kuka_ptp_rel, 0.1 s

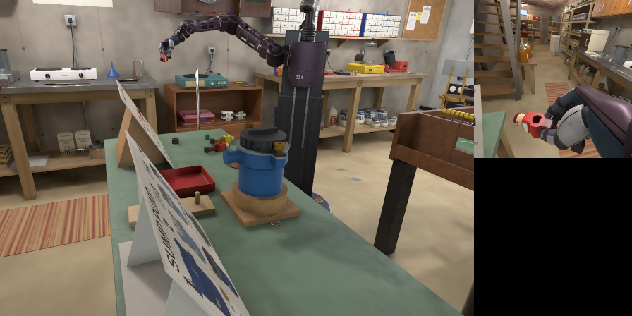R joints 43 133 -65 82 -66 34 -121, 221 -710 1146, 57 1 -82, 2 -100 0, 12, tips 12 24 104, 20 49 106, 5 49 106, -8 36 47, -18 35 43. Torso joints 647. Base. Camera 1766 -115 1245, -92 -13 -37, -15 99 3

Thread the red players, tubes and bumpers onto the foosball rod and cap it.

PTP_REL {A1 0.05, A2 -0.09, A3 -0.02, A4 -0.13, A5 0.04, A6 0.05, A7 -0.11}
GRIP(0.4)
SET_base({forward -6.2, left -0.2, turn_left -0.22})
